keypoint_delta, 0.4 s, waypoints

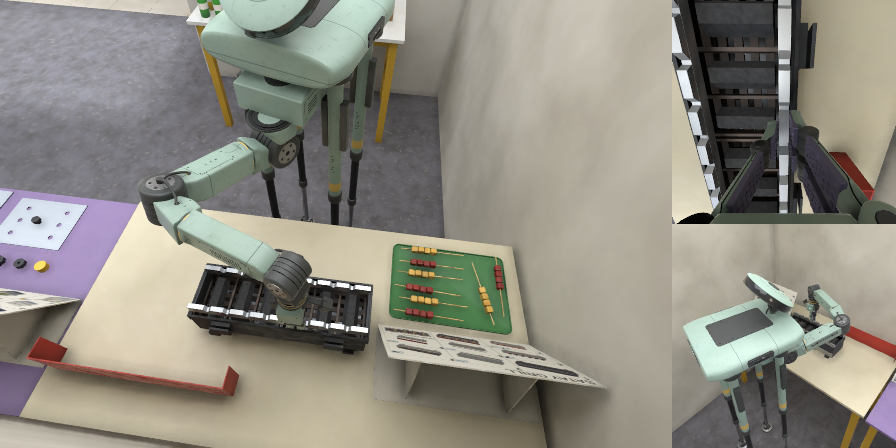R -78 831 281, -1 100 0, -13 0 -99, 12. Base. Camera 985, 2 83 56, 100 -2 0

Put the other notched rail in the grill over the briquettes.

R500505501498500489501500512 B500500500
